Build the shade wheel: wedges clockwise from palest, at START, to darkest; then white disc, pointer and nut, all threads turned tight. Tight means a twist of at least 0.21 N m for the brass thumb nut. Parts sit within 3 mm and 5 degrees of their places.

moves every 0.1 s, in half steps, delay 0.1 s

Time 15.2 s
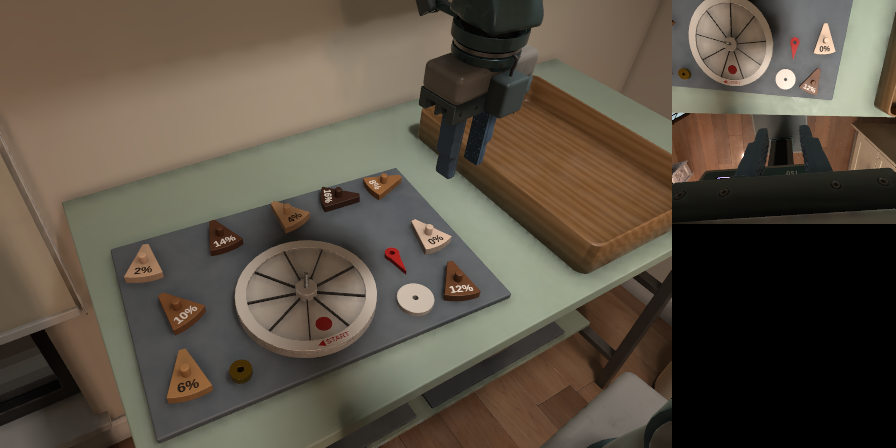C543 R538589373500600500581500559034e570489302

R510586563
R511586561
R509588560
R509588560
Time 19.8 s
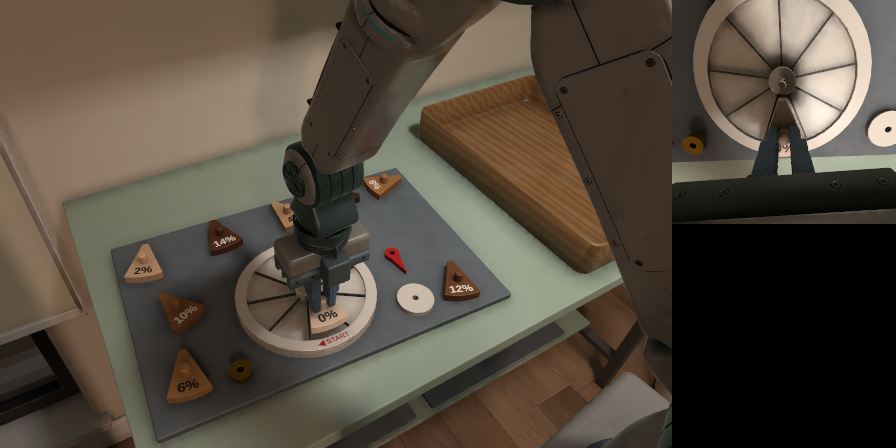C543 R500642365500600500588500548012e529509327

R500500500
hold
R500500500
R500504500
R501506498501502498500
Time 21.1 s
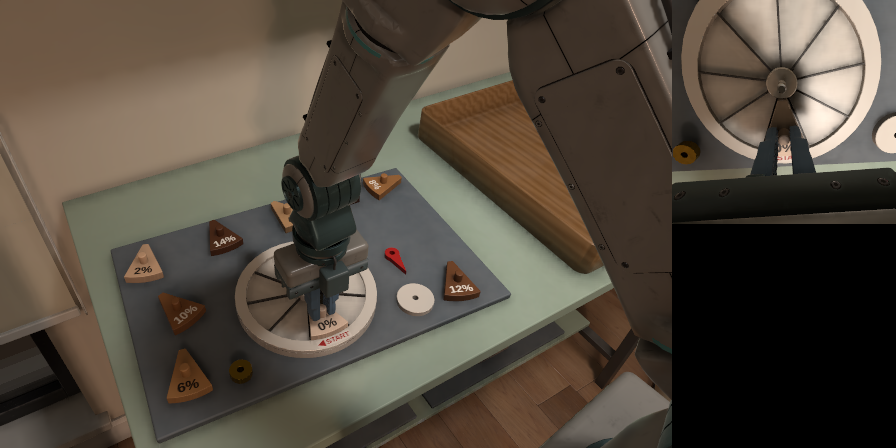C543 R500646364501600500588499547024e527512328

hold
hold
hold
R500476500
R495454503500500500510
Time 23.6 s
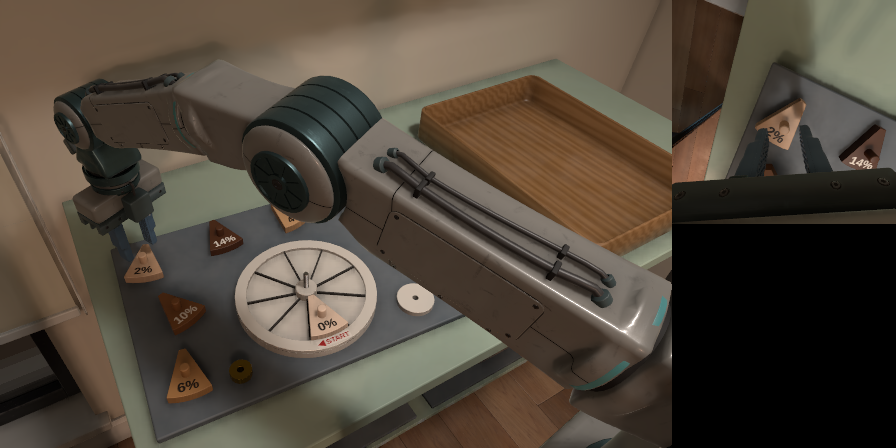C543 R430643391500600500557500582034e499560341

R502530501
R502530501
R502520501
R500508500
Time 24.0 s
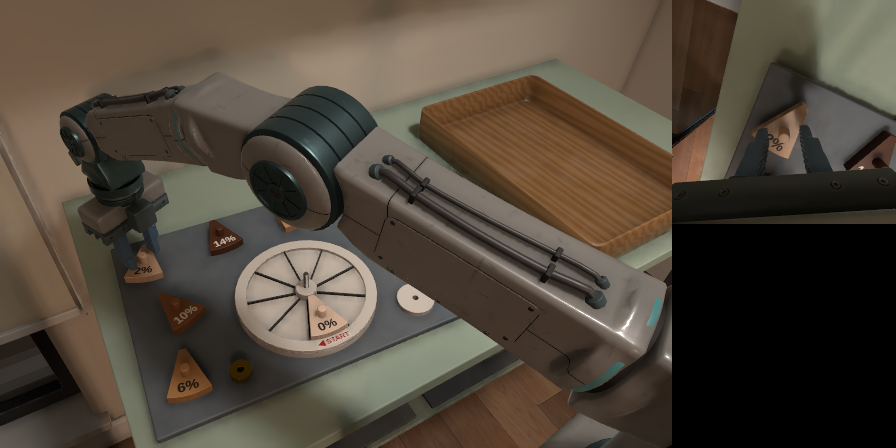C543 R431649391500600500557500582034e499563342

hold
hold
R502500501500500500466
hold
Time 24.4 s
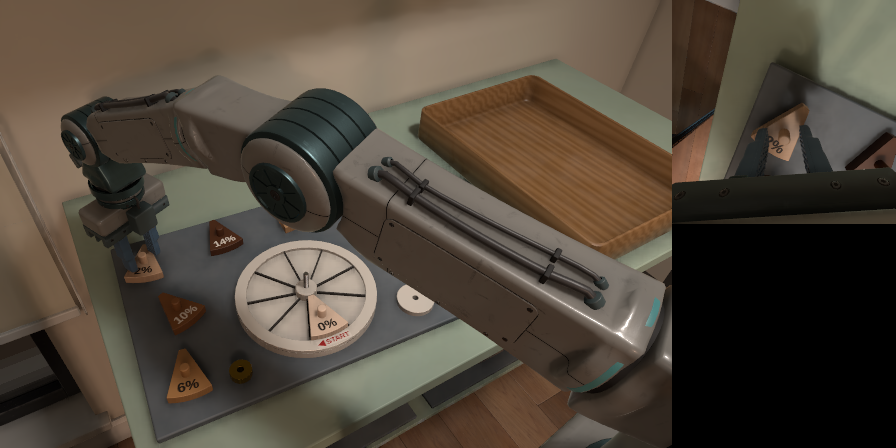C543 R431649391500600500557500582023e499563342

hold
hold
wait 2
R500478500
R505458497500502500500
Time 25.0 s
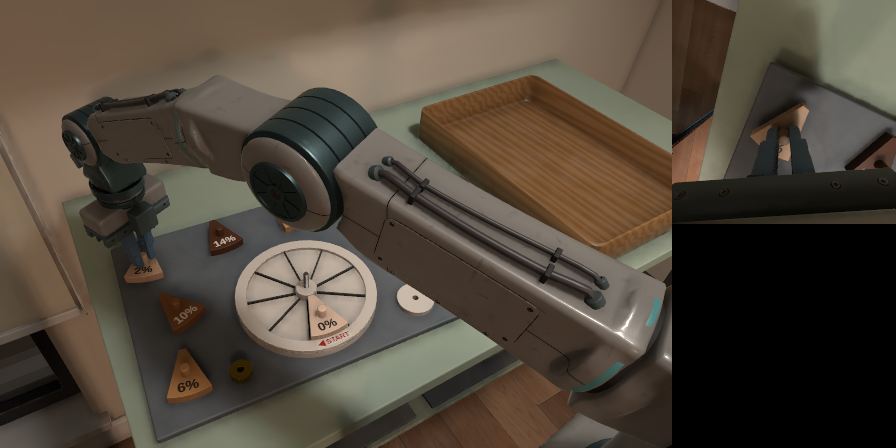C543 R431648391500600500557500582012e499562342

R531460485500506500500
R563476471500512500500e524394471
R587482461500518500500
R599484454500522500500
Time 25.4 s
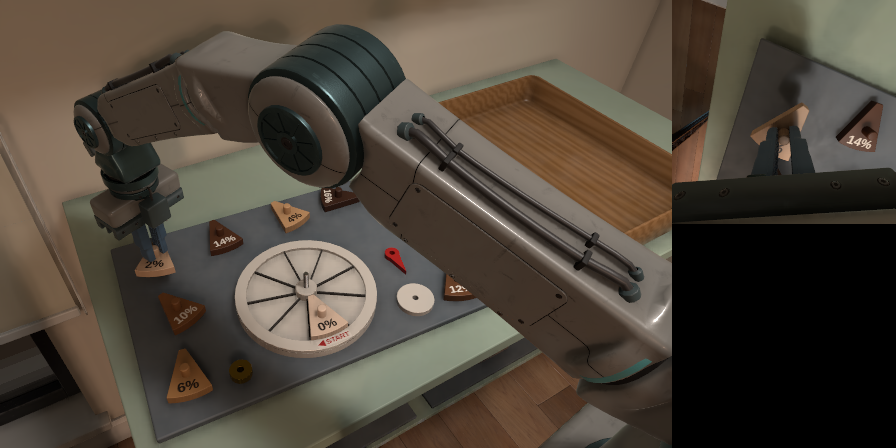C543 R442641386500600500563500577012e504542337

R606488451498524499500
R608490452498524499500
R606492451499524498500
R606496449499522498500
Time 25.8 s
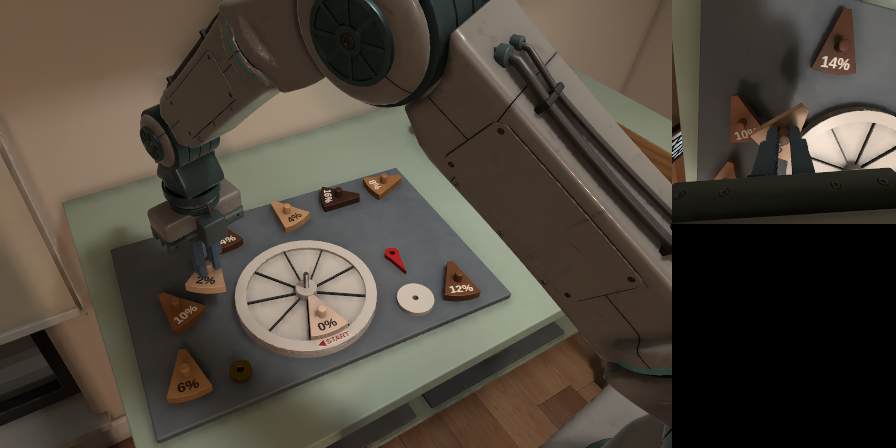C543 R465639375499600500576500565012e514523330

R604498451499522498500
R603500455500522500500
R587504461500520500500
R566508468499514498500
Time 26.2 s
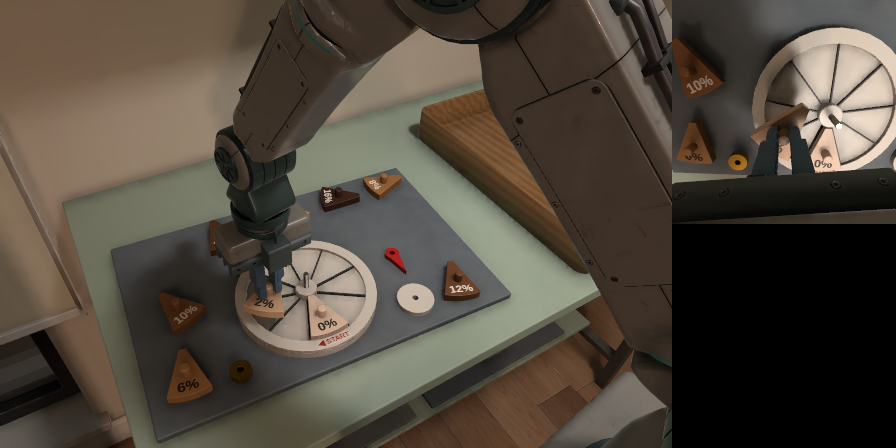C543 R486639366499600501585501552012e524512325

R536512482499508498500
R512514495
R502510501
hold
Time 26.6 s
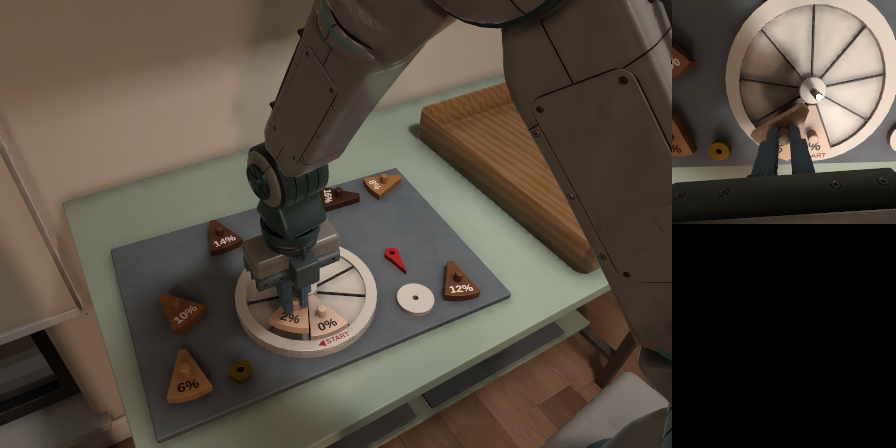C543 R491642363500600500587500549012e524511325

hold
hold
R498502499
R498504499
R500506500
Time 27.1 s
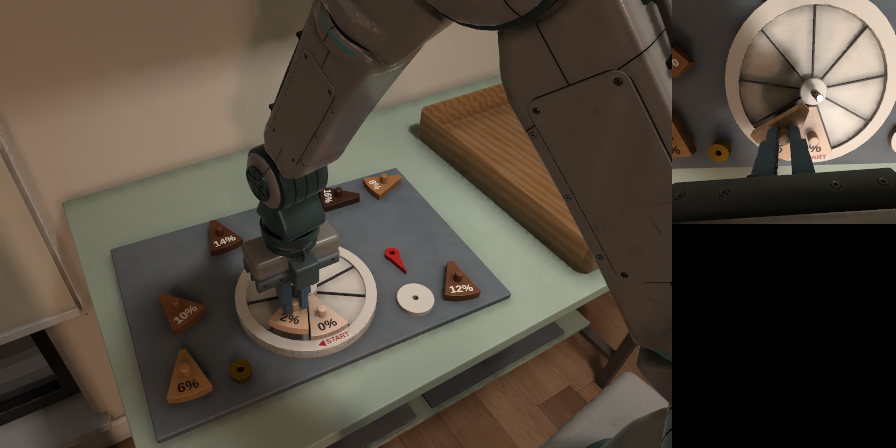C543 R491642363500600500587500549012e524512325

R500508500
R500508500
R500508500
R501508498
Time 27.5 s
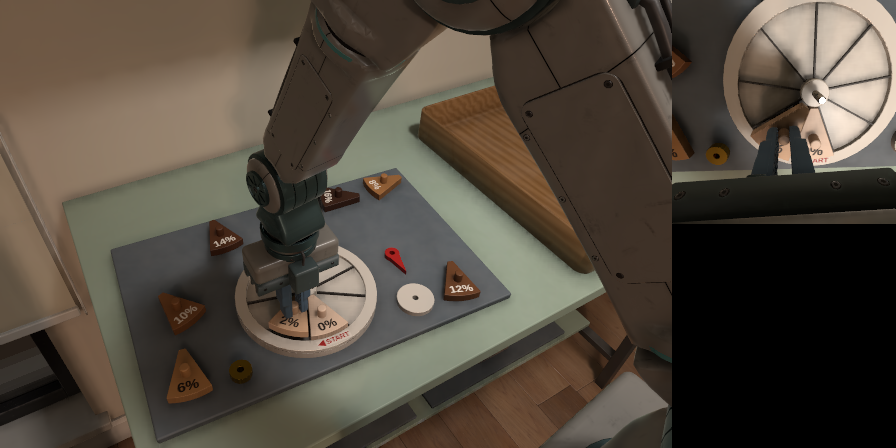C543 R491644364500600500587500549012e523513326

R501508498
R500508500
R502510501
R502508501500500500512
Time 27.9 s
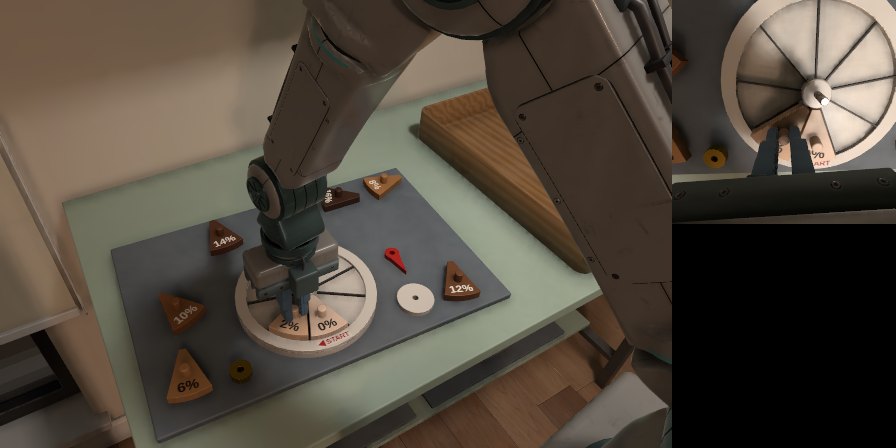C543 R491646363500600500587500549012e522514327

hold
hold
hold
hold
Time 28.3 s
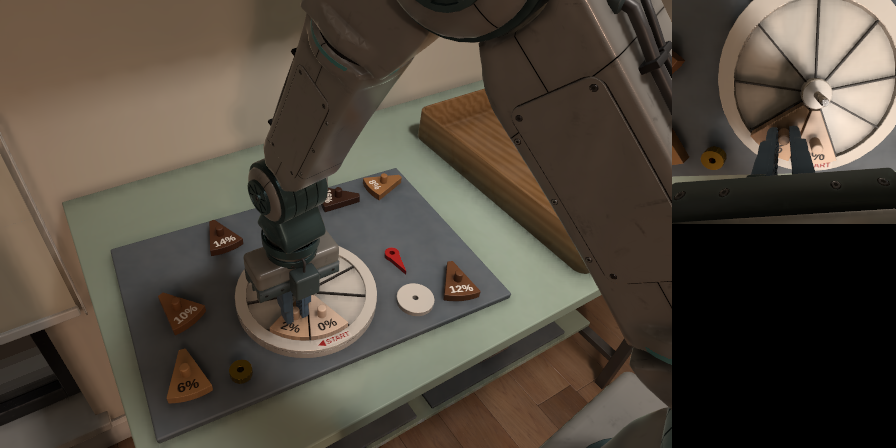C543 R491646363500600500587500549024e522514327

hold
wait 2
R500474500
R498450506500496500510
R497450528500478500500
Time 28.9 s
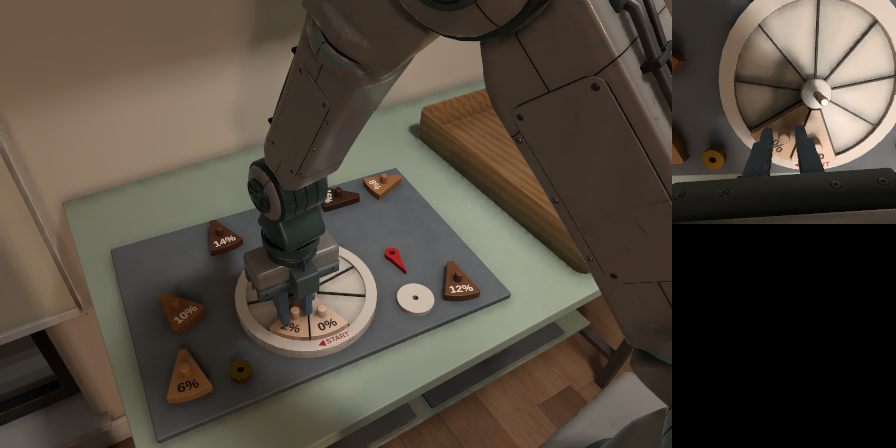C543 R491643364500600500587500549026e525511325

R495464559500456500500
R492480587500440500500
R490490601500430500500
R489500607500426500500
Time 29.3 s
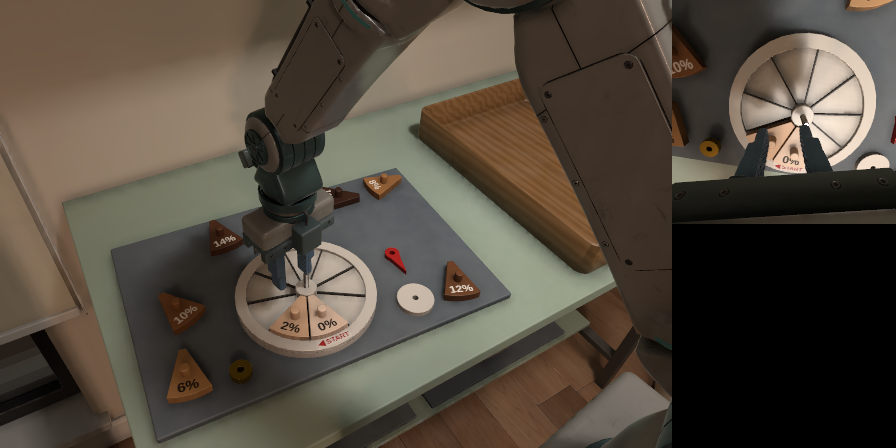C543 R489636377500600500565500576034e529513334

R489508607500424500500
R489514605500424500500
R489518605500424500500
R489522605500426500500
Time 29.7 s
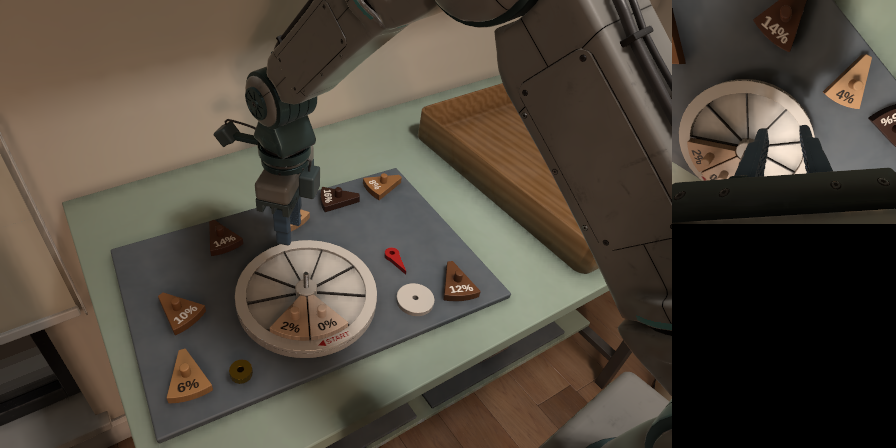C543 R486638400500600500513500599034e532525351

R489524598500430500500
R492520577502446501500
R495514550502464501500
R496506522502482501500
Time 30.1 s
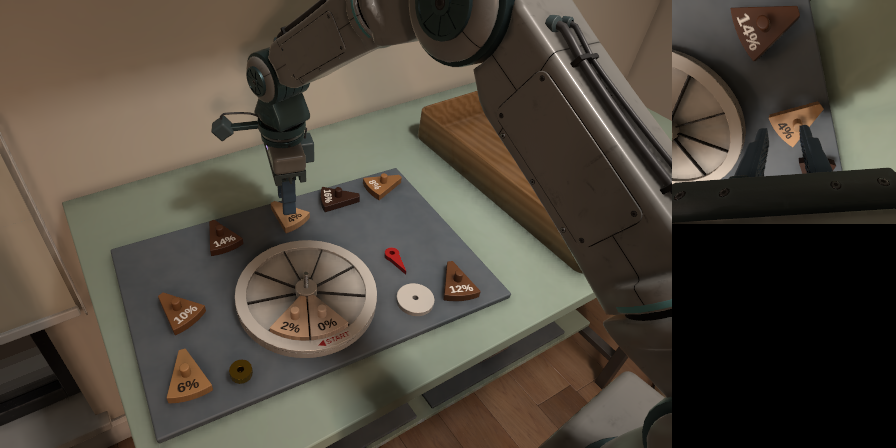C543 R484642419500600500468501595034e533539362

R497502505
hold
hold
R500518500
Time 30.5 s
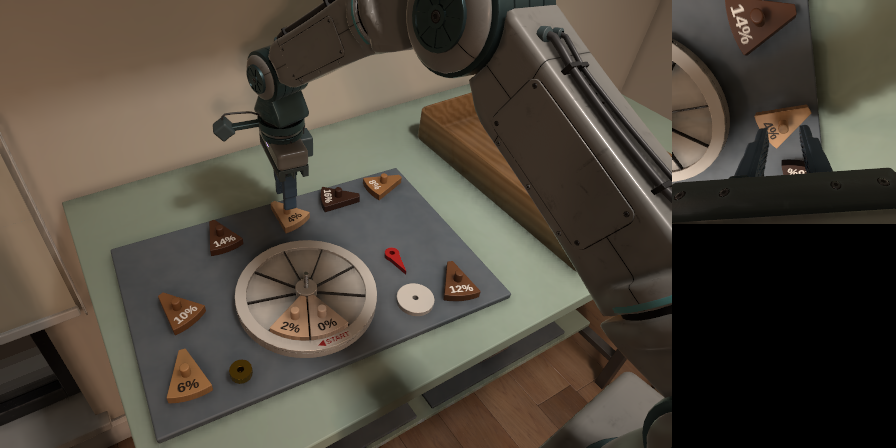C543 R484643421500600500463500593034e533540363

R501532498
R501532498
R500520500
R500510500
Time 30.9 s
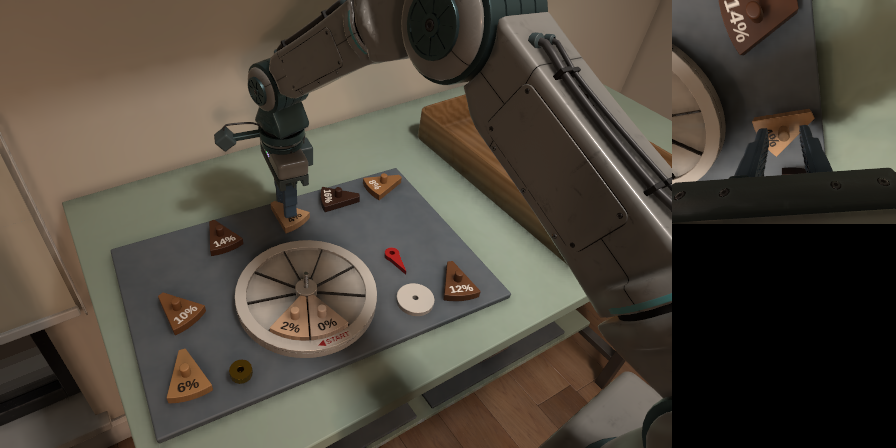C543 R484648421500600500464500593034e532543364

hold
R500500500
R500500500499500502466
hold
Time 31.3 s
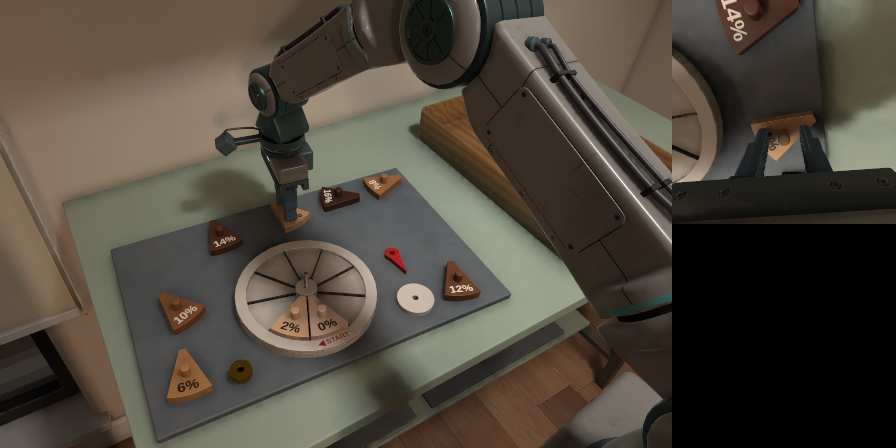C543 R484649421500600500464500593030e532543364

R502500501500500500500
hold
hold
hold
R500478500
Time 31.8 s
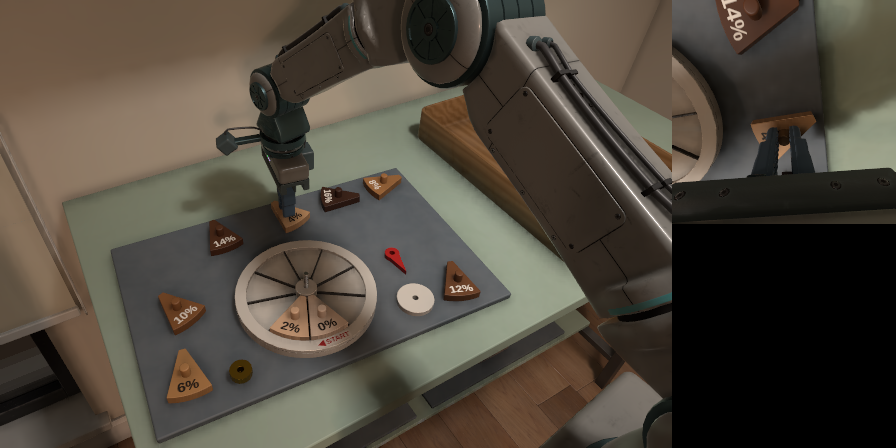C543 R484649421500600500464500593012e532543364

R499458496500504500500
R499460471500526500500
R498478444500552500500e483450456
R497484425500570500500
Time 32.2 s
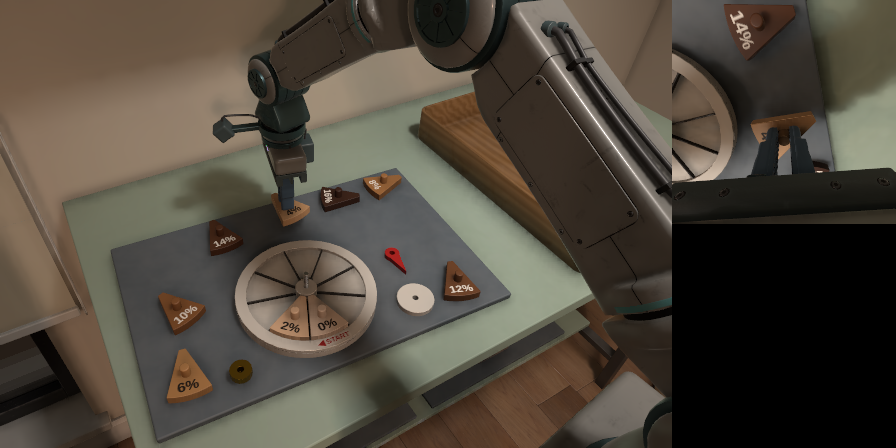C543 R484642415500600500483500598012e531535359

R498486415500582500500
R499488411498588499500
R497490410498588499500
R497492410498588499500
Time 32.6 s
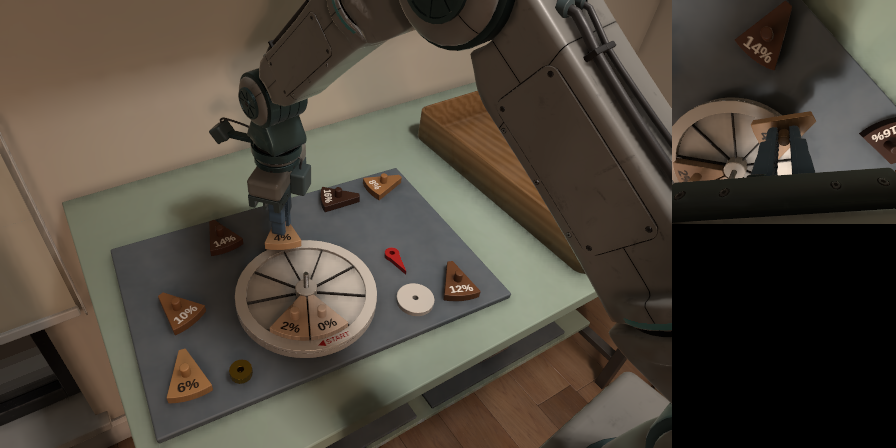C543 R483640396500600500544500590012e526523345

R499494409500588500500
R499496411500588500500
R496498412500586500500
R497502425498572499500
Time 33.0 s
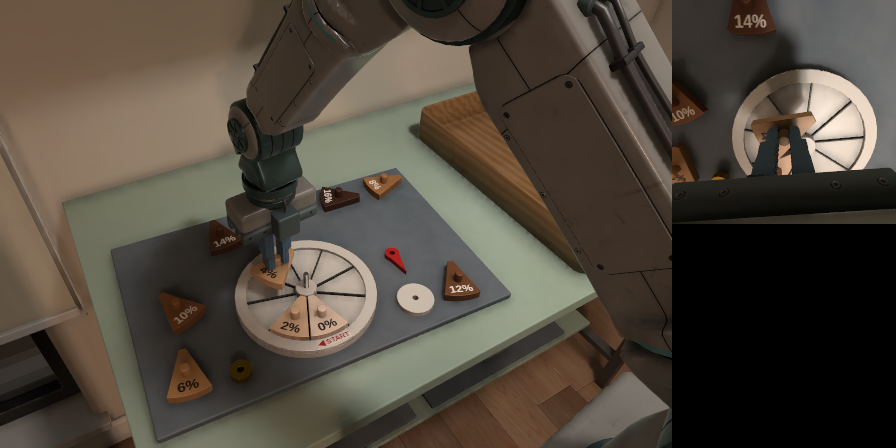C543 R483639377499600500590500544012e521516330

R498508444498554499500
R499512471500530500500
R501514490
R502510501
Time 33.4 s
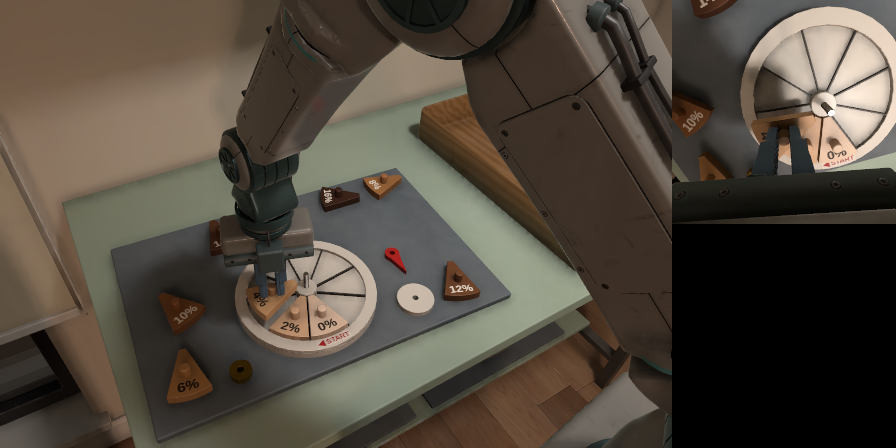C543 R483641369500600500598500519012e519515324

R500504500
hold
hold
hold
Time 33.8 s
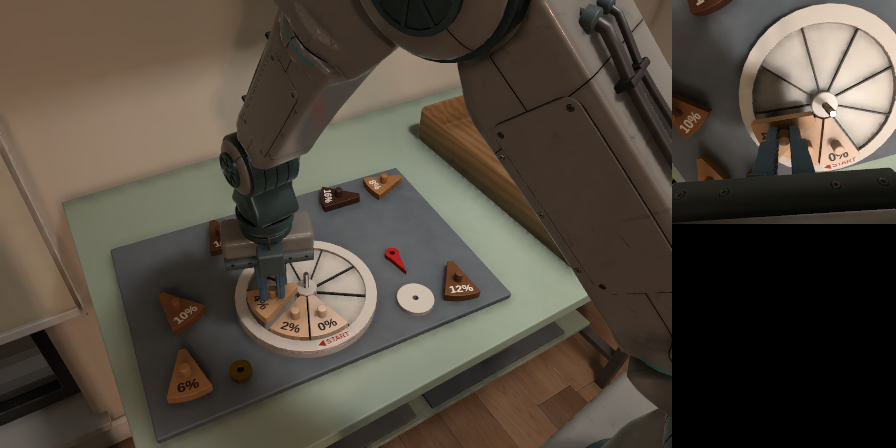C543 R483642369500600500598500520012e519516325

R499502502
R499506502
R500508500
R500508500
R500508500
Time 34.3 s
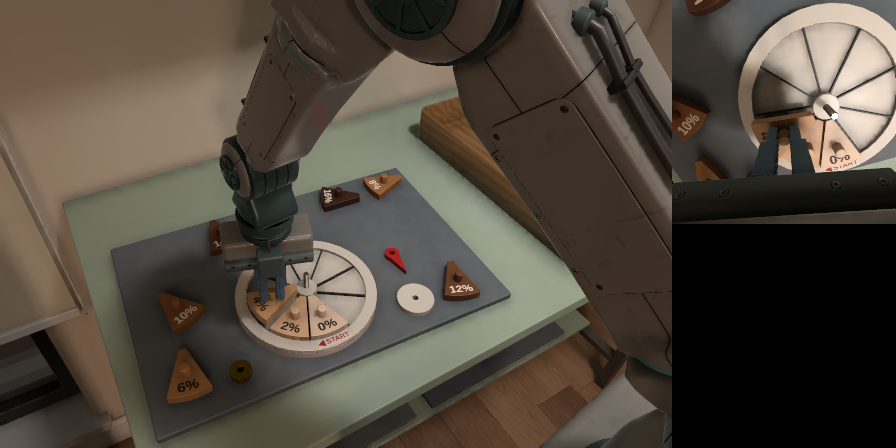C543 R483643369500600500598500520012e518517325

R500508500
R500508500
R500508500
R500508500
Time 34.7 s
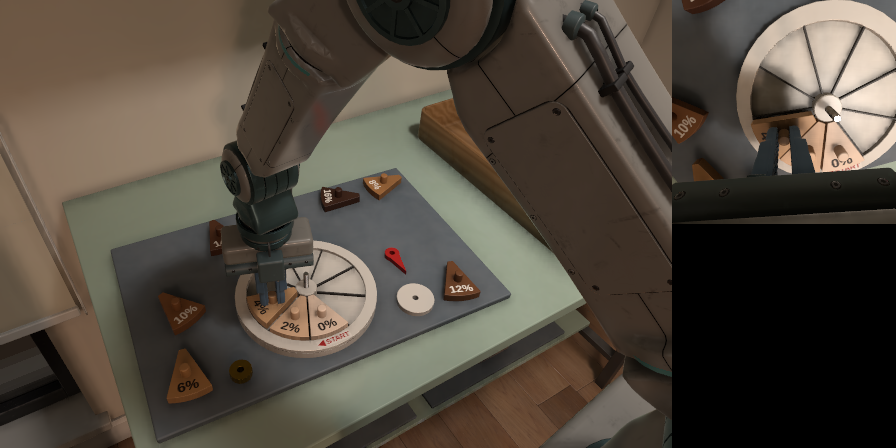C543 R483645369500600500598500520012e517518326

R500508500500500500512
R502506501
hold
hold
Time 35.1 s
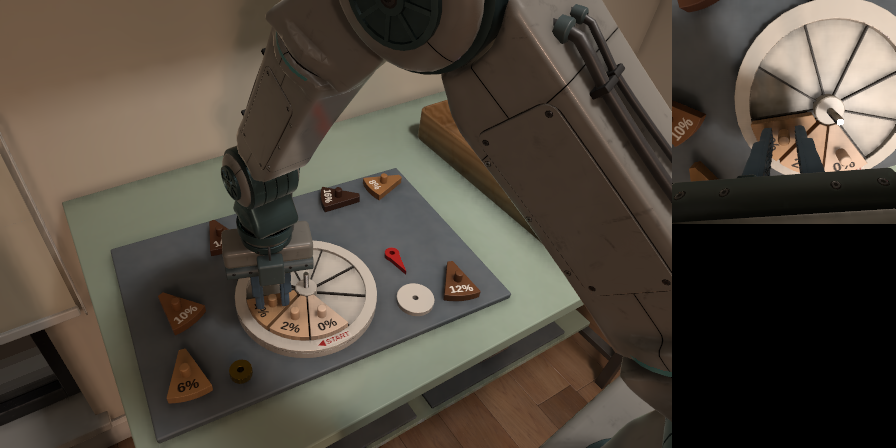C543 R483647369500600500598500520024e517518327

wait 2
R500474500
R495452495500496500510
R476458473500474500500
R453480452500446500500
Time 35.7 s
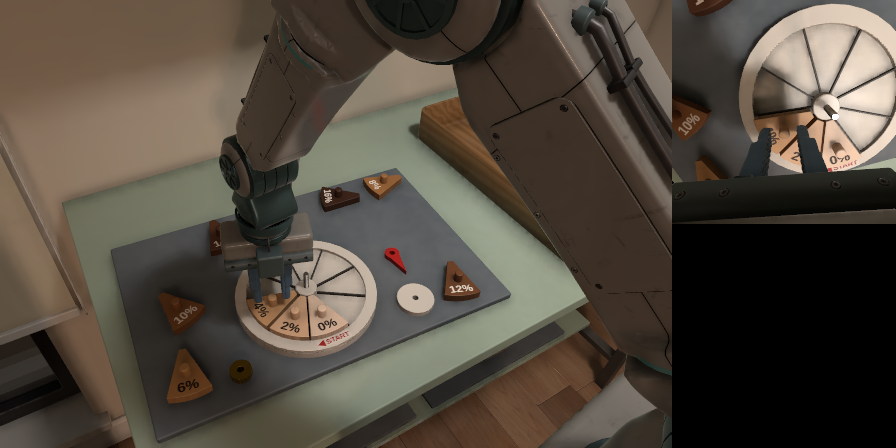C543 R482640368500600500597500523034e519515323

R434496435501422498500
R427504425501408498500
R423510422498404499500
R427516425498408499500
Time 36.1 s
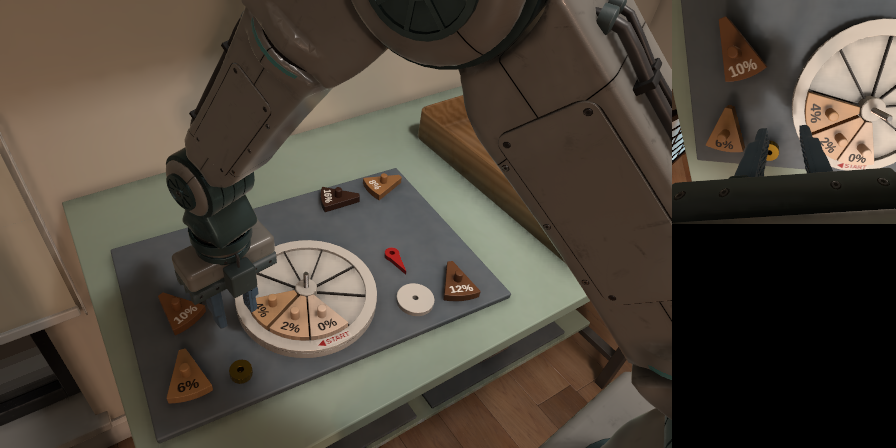C543 R468640353500600500567500574034e516516320

R442516444500430500500
R463514461499456502500
R484508483499480502500
hold
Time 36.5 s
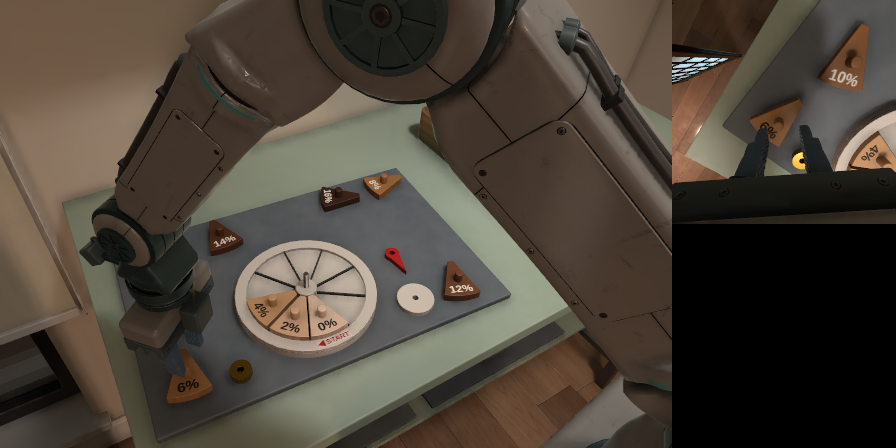C543 R457643342500600500527500596034e512519319

R500500500
hold
R500504500
R500518500
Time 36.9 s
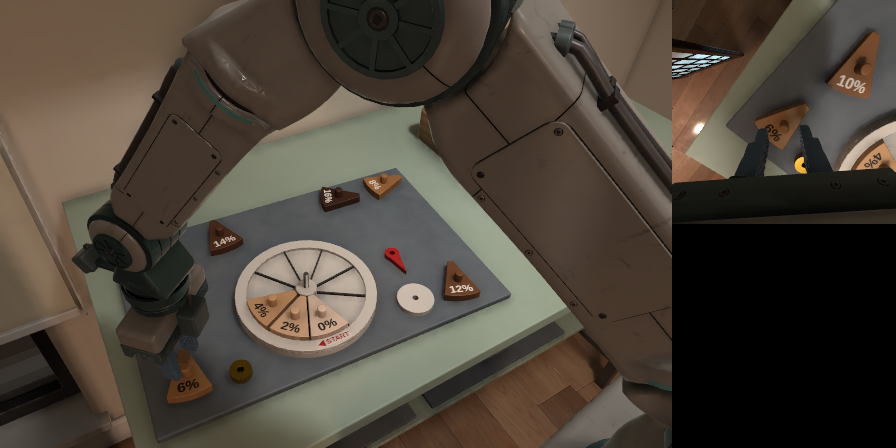C543 R457643342500600500527500596034e512519319

R500530500
R500530500
R500520500
hold
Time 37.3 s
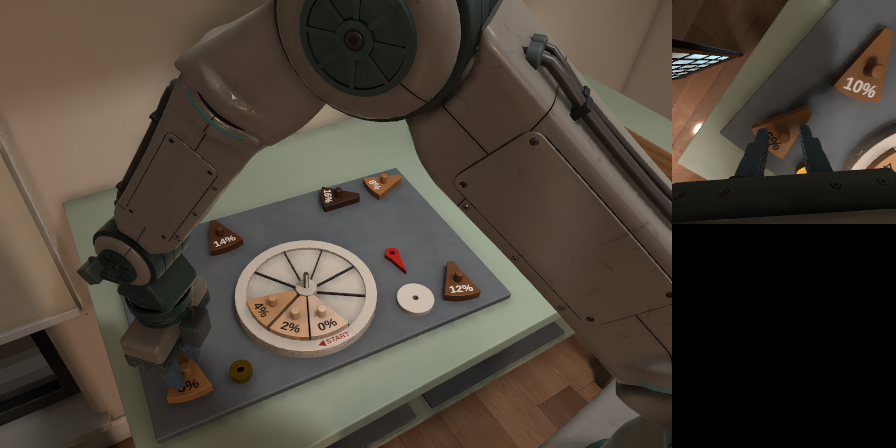C543 R457649342500600500527500596034e509523320

R500502500
R500500500500500500466
hold
hold
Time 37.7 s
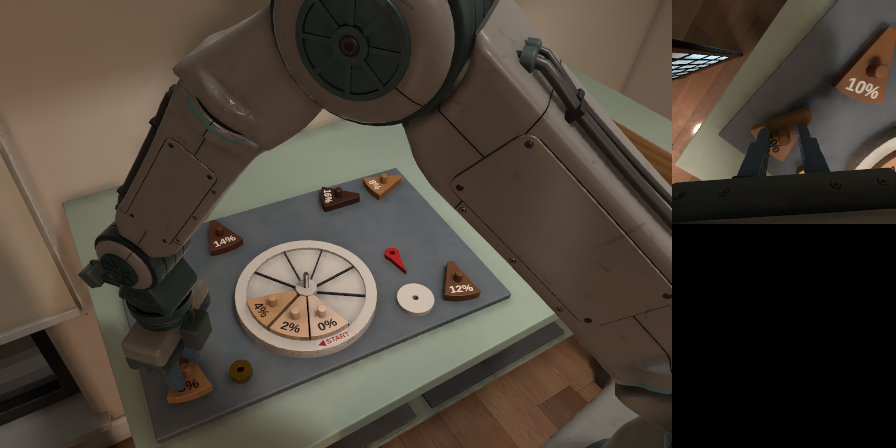C543 R457649342500600500527500596012e509523320

hold
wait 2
R500478500
R503458503500504500500e516476486
R514458518500530500500
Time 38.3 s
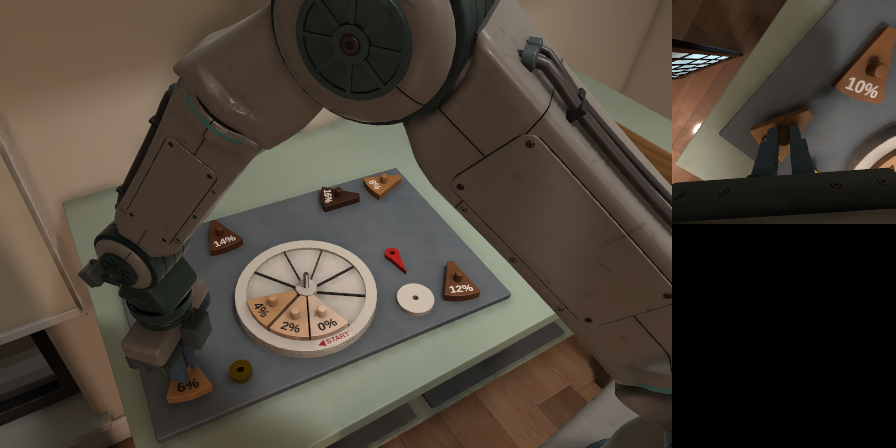C543 R457646342500600500527500596012e511520319

R524468533500558500500
R532476550500580500500
R538478560500594500500
R541482563500600500500
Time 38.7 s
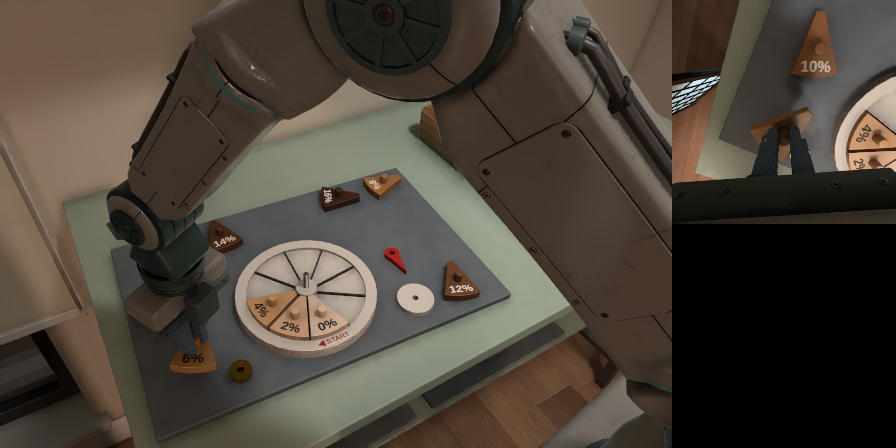C543 R462639350500600500568500573012e514517318

R543486563500600500500
R543492563500600500500
R543496565500600500500
R543500565500600500500
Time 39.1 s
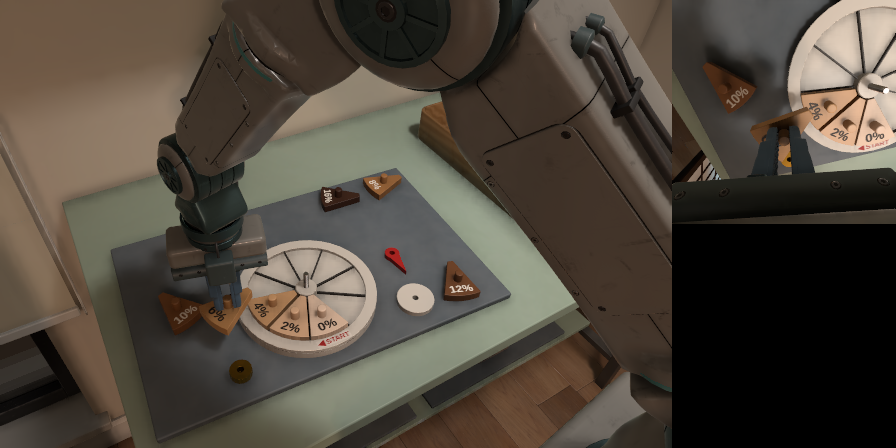C543 R471637364500600500600500506012e514517319

R541506563500598500500
R534514550502582501500
R524518535502560501500
R512520518501532498500
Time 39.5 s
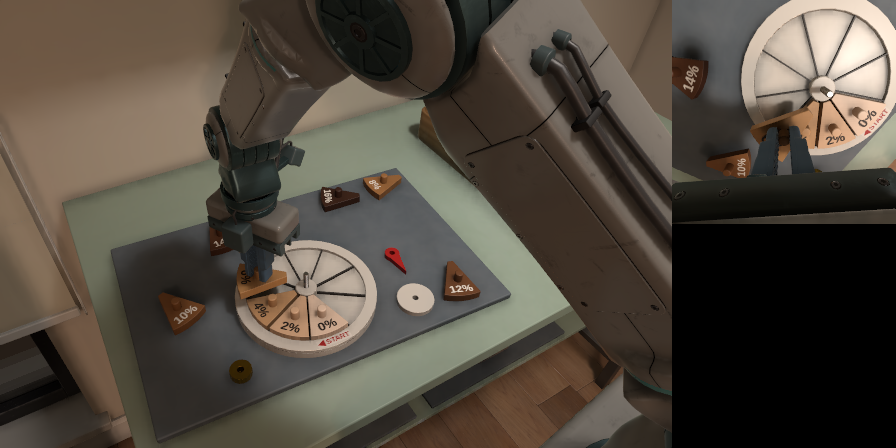C543 R479639376500600500583500444012e512520322

R504516507
R500510500500502500500
hold
hold
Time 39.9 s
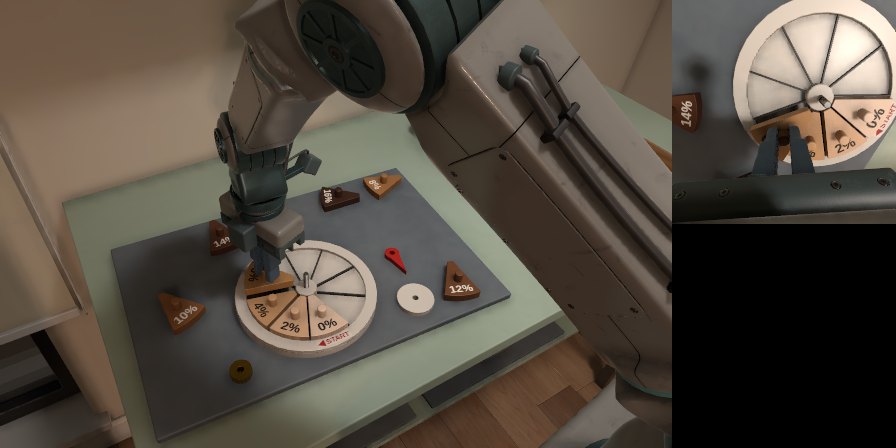C543 R480642378500600500577500436012e511522322

R500498500
hold
R501500502
R503504503
R503506503
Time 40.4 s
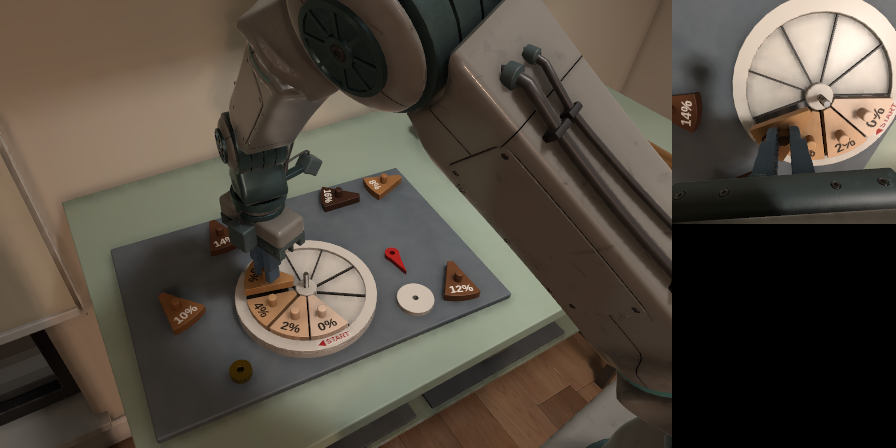C543 R480642378500600500577500436012e511522323

R502508501
R500510500
R498510499
R500510500
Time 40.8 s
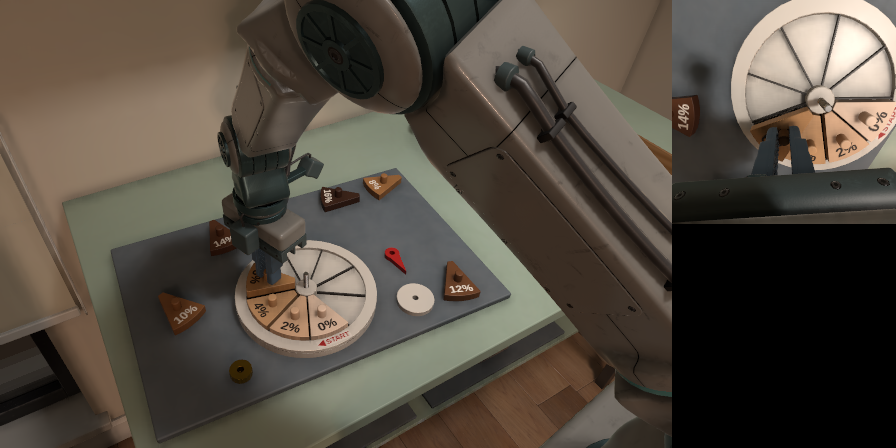C543 R481644378500600500577500436012e510523324

R500510500
R500510500
R500508500500500500512
hold
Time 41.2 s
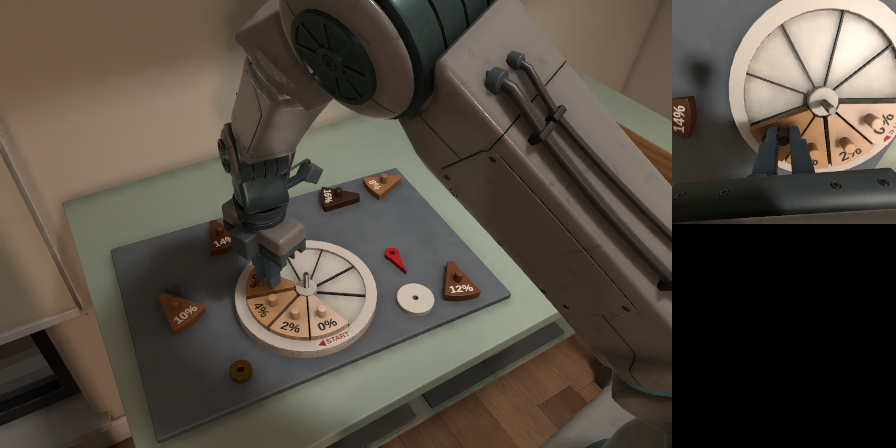C543 R480646378500600500577500436012e510524324

R502502501
hold
hold
hold
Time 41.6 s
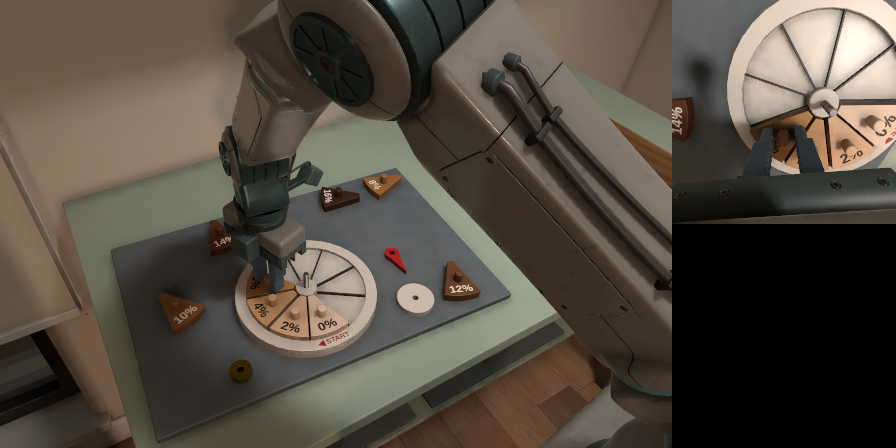C543 R481647378500600500577500436024e509525325

R500474500
R503452505500500500510
R523458529500496500500
R544480559500494500500
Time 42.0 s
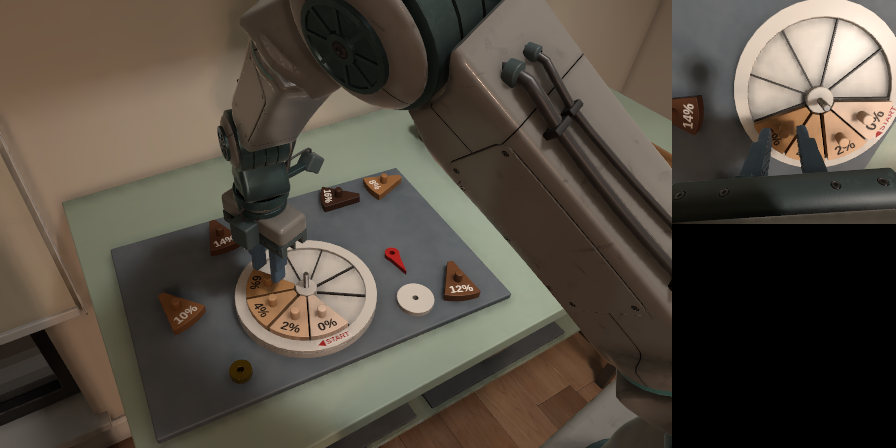C543 R482640381500600500578500437034e513521324

R561494584498492499500
R568498594500490500500e525516560
R572500595500488500500e527520563
R570502595500488500500
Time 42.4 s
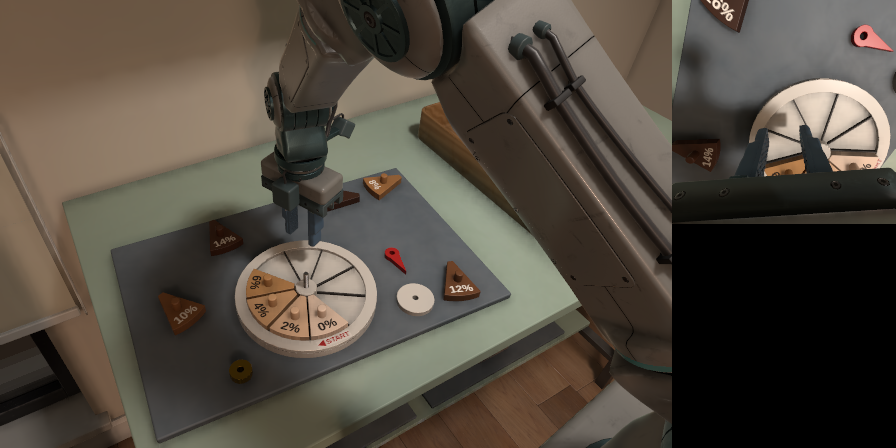C543 R496639400500600500582500443034e518524336

R572504597500490500500
R572506597500490500500
R572508595500490500500
R570508595502490501500
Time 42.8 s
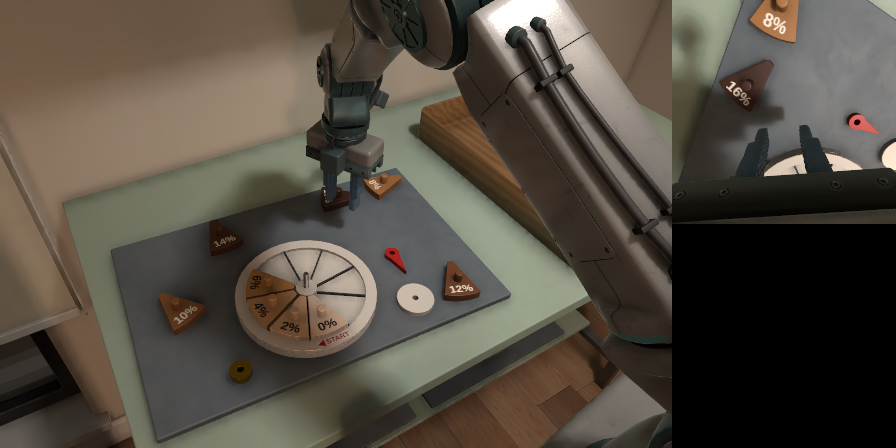C543 R511640421500600499586499450034e526530351

R570510597502488501500
R567512592500490500500
R553512572500492500500
R535508547
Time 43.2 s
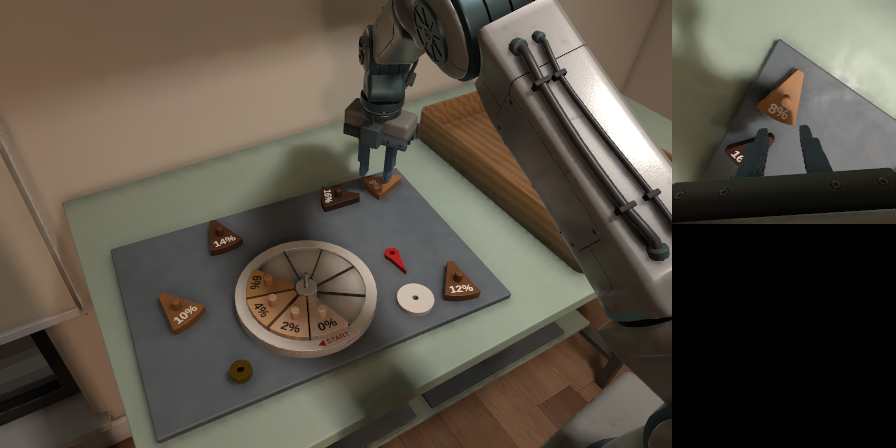C543 R525643440500600499590500456034e535540364

R515504521502498501500
R505502505
hold
hold
hold
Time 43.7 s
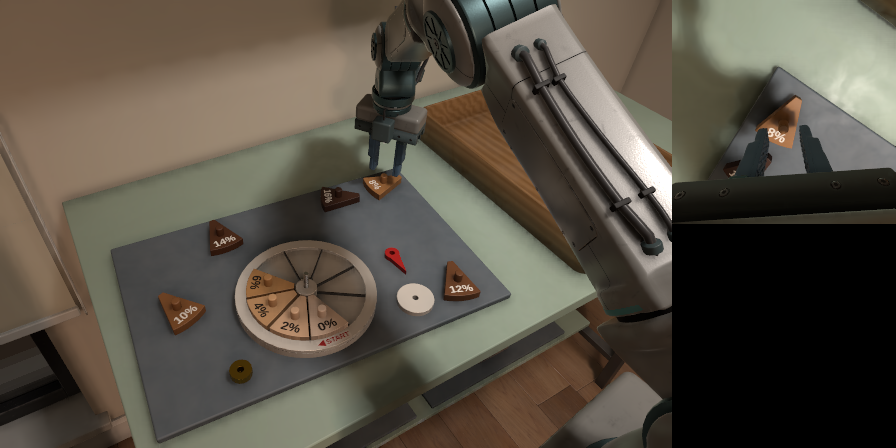C543 R527643443500600500590500457034e536542366

R499516502
R499532502
R500532500
R500520500
